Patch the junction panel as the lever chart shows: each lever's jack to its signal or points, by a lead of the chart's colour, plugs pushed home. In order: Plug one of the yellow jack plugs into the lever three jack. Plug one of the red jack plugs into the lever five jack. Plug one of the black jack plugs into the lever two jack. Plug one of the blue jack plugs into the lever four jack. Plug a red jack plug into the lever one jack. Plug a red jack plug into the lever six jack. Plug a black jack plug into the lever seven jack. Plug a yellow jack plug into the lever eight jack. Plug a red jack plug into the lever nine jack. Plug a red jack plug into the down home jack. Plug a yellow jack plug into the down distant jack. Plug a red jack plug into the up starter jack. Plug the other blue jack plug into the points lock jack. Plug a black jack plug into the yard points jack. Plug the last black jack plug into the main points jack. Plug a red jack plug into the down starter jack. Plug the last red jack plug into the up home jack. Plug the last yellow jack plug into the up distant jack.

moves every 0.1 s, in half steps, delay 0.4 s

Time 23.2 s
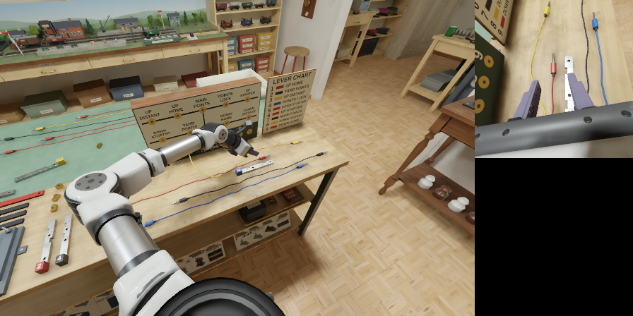C544 R517641409559571539556499417043e433583313

hold
hold
hold
R500500500
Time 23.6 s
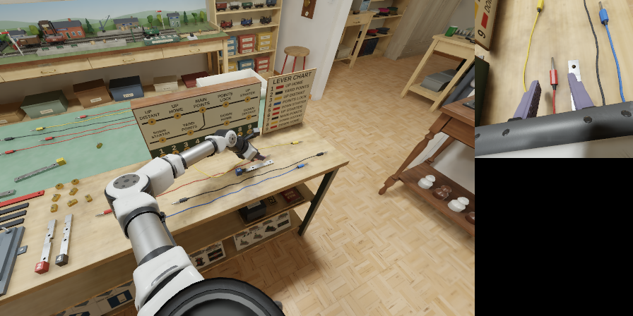C544 R524652415560571537552500415043e441591319

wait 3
R502500502500502500479
R504502504
R506506504498504500500
R506508504498504500500
R506506504500504500500
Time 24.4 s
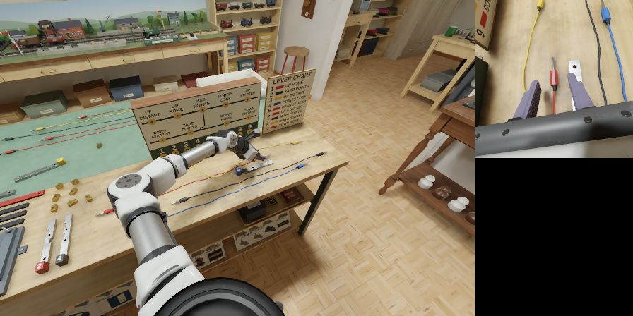C544 R525653415560571537552500415043e442592319

R506506504500504500500
R506506504500504500500
R506506504500504500500
R506506504500506500500
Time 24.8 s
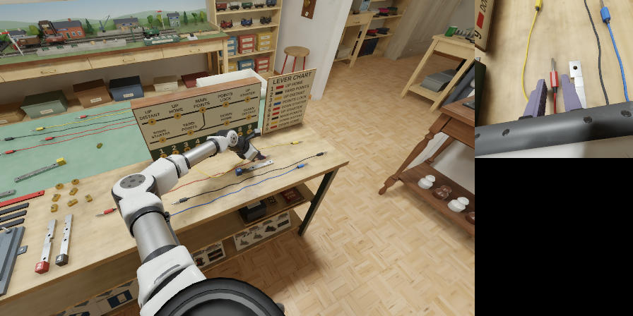C544 R525653416561571535551500414024e444593320

R504506504
R504508504500504500500
R502510502
R502512500
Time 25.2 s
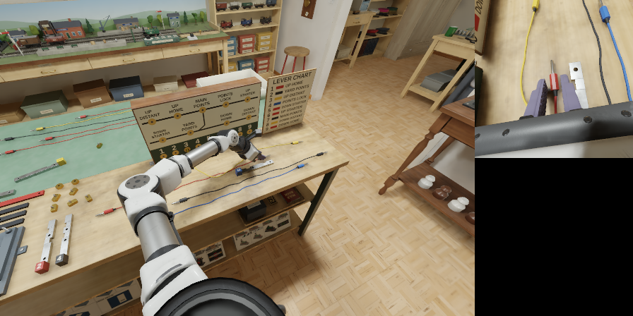C544 R527655416562571534548500412022e446595321

R500512500
R500512500
R500512500
R500512500
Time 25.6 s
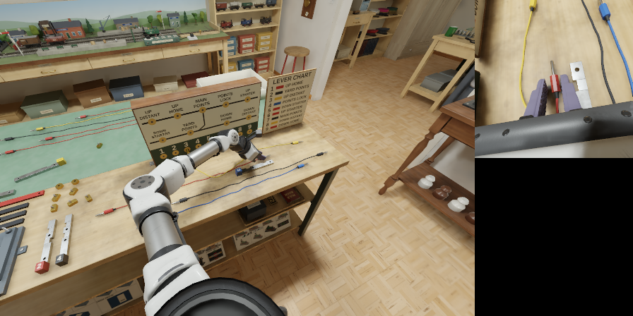C544 R528657417563571531545500411022e448596322

R498514500
R500500500
R500498500
hold
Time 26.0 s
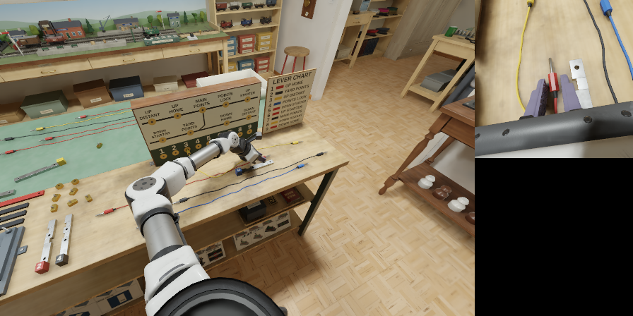C544 R528659417563571532545500411022e448598322

hold
hold
hold
R500498502500500500477
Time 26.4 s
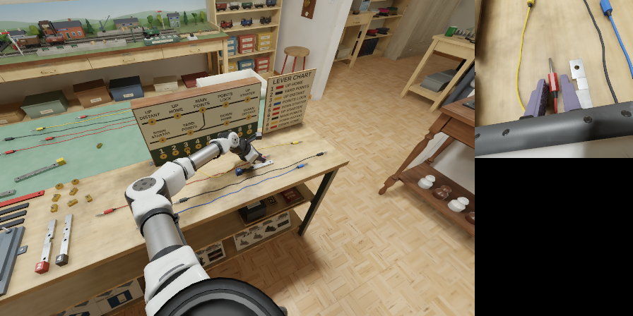C544 R528659417563571532545500411022e448598322

hold
R500496500
hold
hold
hold
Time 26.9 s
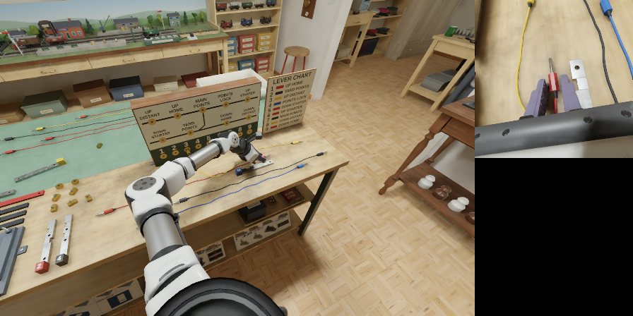C544 R528659417563571532545500411022e448598322

hold
hold
hold
hold
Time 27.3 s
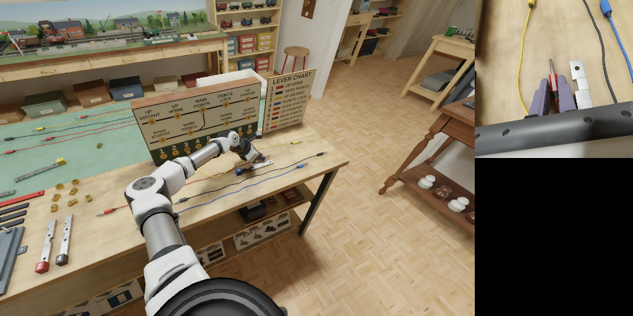C544 R528658417563571532545500411013e448597322

R500484500
R498464500500498500500
R490436498500492500500
R480420496500484500500
R460438494500470500500
R444470492500458500500
R436490490500452500500
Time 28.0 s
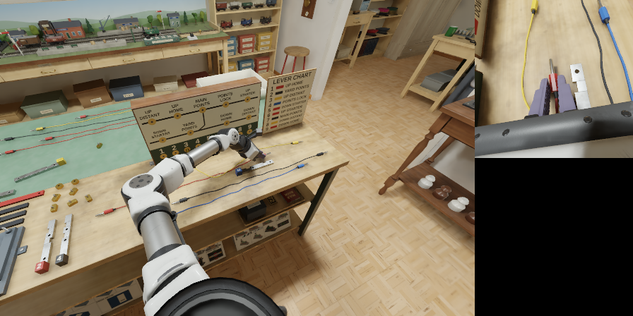C544 R528655417563571532546500411013e447595322

R436494488500450500500
R436496488498450500500e474438476
R436496488498448498500
R434496490500448498500
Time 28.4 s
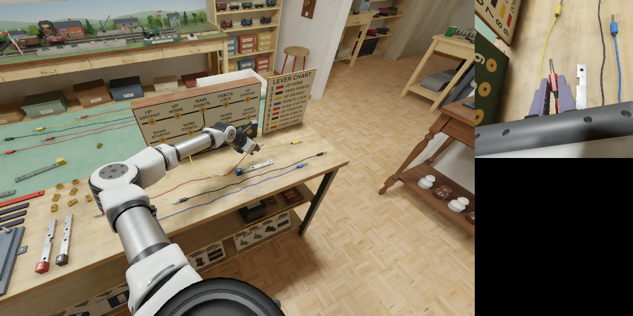C544 R520643416555571544563500422013e438581318

R434494492500448500500
R432494492500448500500
R432494490500448500500
R432494490500448500500e490522486
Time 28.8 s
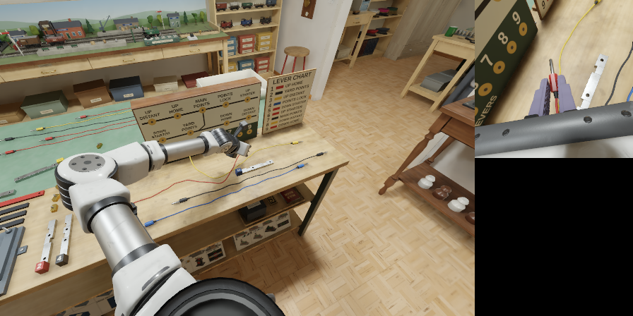C544 R504642413532571562589500454013e432569313

R434496490500448500500e496512494
R436502494500448500500
R440512504500450502500
R450528524500456502500
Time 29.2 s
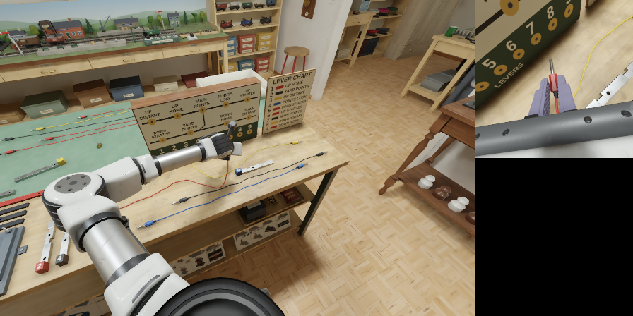C544 R490640411508571570599500490013e426577306

R464542538500462500500
R478540536498472500500
R488528524500484500500
R494512512500492500500
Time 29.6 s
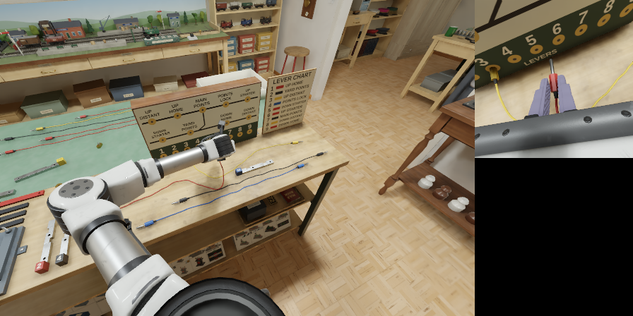C544 R477641411482571568597500526013e427580306

hold
hold
hold
R498498508500502500500
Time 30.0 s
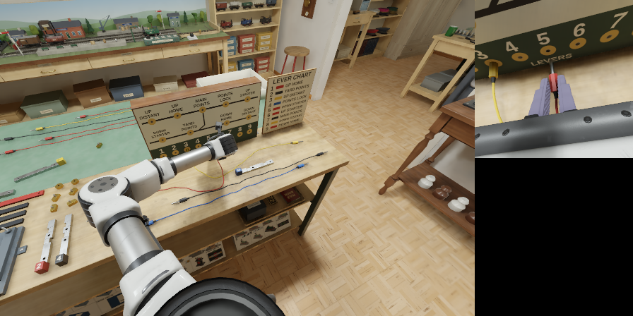C545 R471655414470571564590500543013e432593310

R494496514
R492496518500502500500
R492498516
R494500514
R494500510
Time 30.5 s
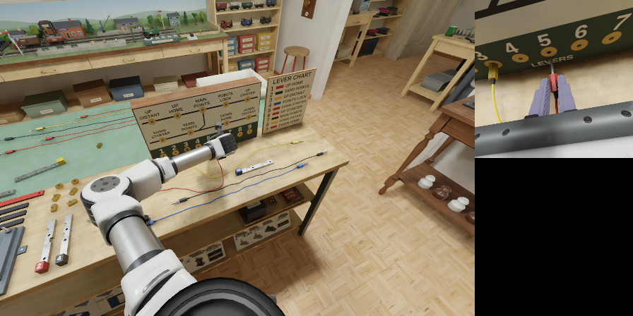C544 R472648418470571564590500543013e434586313

R494500510
hold
hold
hold
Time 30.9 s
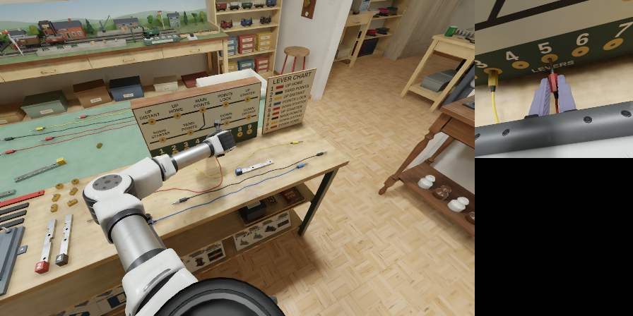C544 R471648421470571564591500542013e435586314

hold
R496500508
R492500516
R490500522
R488500528
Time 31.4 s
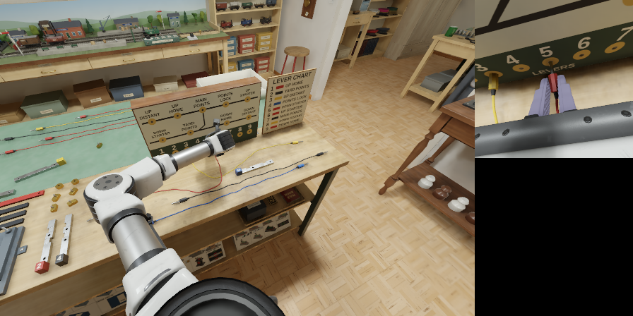C544 R470648422470571564591500542013e435586315

R486502530
R486502528e510496510
R486504530e510496508
R486502528
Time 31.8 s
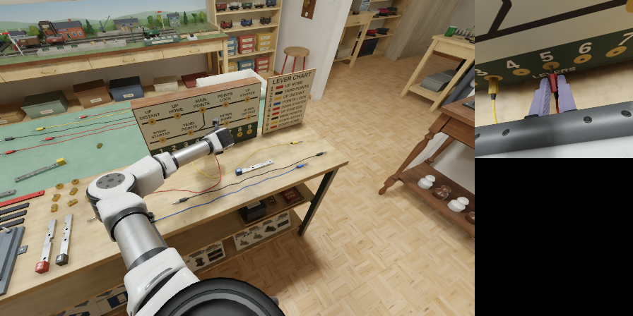C544 R469648424470571563591500542014e436586316

hold
R494502512
R500502502
R502502494
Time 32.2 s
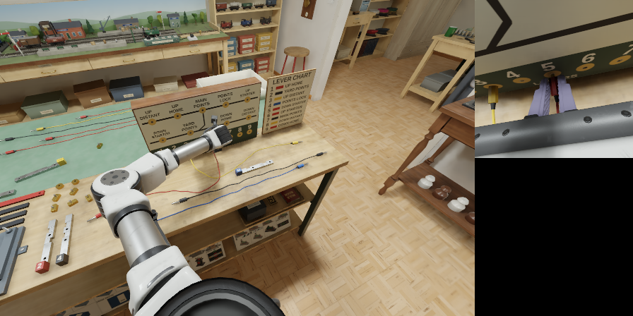C544 R468648428470572563591500542014e437585317

R504500492
hold
hold
R500498500500500500500
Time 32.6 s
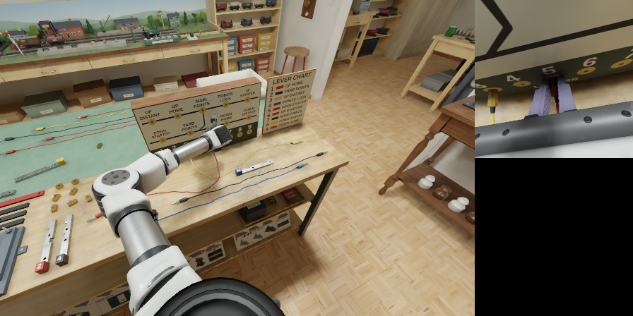C544 R467648428470571564591500542013e438586317

hold
hold
hold
R500498498500500500512
hold
